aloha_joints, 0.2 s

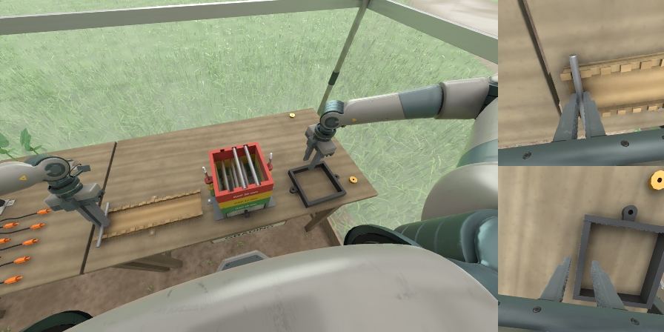R joints 97 65 -123 119 -102 65 -37, 478 -385 57, 0 -1 -100, -100 -5 0, 38. L joints 92 66 -123 102 -84 75 -147, 432 467 26, -34 0 -94, 0 -100 0, 11. Torso joints 763. Base. Camera 125 -18 657, 55 -14 -82, -25 -97 0
[1.601, 1.149, -2.149, 1.787, -1.467, 1.311, -2.559, 0.08, 1.690, 1.131, -2.151, 2.075, -1.772, 1.138, -0.645, 0.30, 0.763, 0.000, 0.000, 0.000]

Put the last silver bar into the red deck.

[1.615, 1.155, -2.144, 1.797, -1.462, 1.328, -2.555, 0.00, 1.678, 1.128, -2.154, 2.069, -1.781, 1.128, -0.644, 0.30, 0.763, 0.000, 0.000, 0.000]
